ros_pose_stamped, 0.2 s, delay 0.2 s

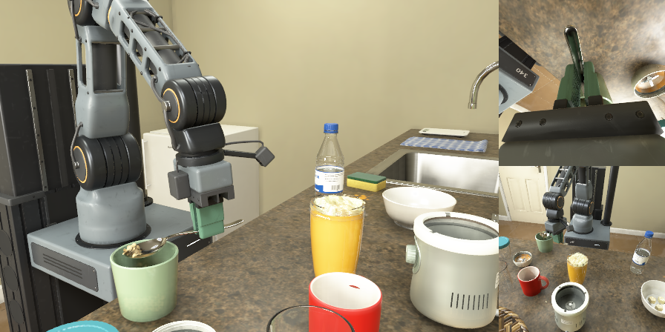R 394 -75 105, 4 6 -100, 90 -44 1, 10. Camera 761 -513 336, -54 81 -24, 83 55 -1
pose: {position: {x: 0.3935, y: -0.0753, z: 0.1051}, orientation: {x: -0.847, y: -0.530, z: -0.035, w: 0.015}}
gripper: {position: 0.0100}

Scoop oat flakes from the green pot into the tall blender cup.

pose: {position: {x: 0.3945, y: -0.0735, z: 0.1004}, orientation: {x: -0.846, y: -0.530, z: 0.052, w: -0.038}}
gripper: {position: 0.0001}
